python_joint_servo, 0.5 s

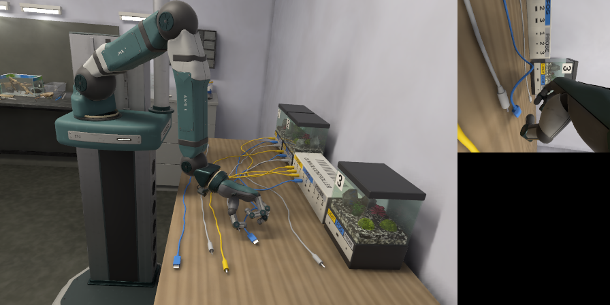R joints -63 53 124 -62 -50, 329 482 39, 67 29 -68, -20 96 21, 15, tips 17 26 106, 17 68 108, 7 43 74. Torso joints 659. Base. Camera 986 368 491, -93 5 -35, 2 100 8
arm.servo_j([-1.092, 0.920, 2.158, -1.080, -0.879])
arm.gripper.move(0.015)
arm.move_thumb(0.017, 0.026, 0.106)
arm.move_index(0.017, 0.068, 0.108)
arm.move_middle(0.007, 0.043, 0.074)
torso.move(0.659)
base.move(0.000, 0.000, 0.000)

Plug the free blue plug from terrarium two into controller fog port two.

arm.servo_j([-1.076, 0.946, 2.101, -0.962, -0.703])
arm.gripper.move(0.016)
arm.move_thumb(0.017, 0.026, 0.107)
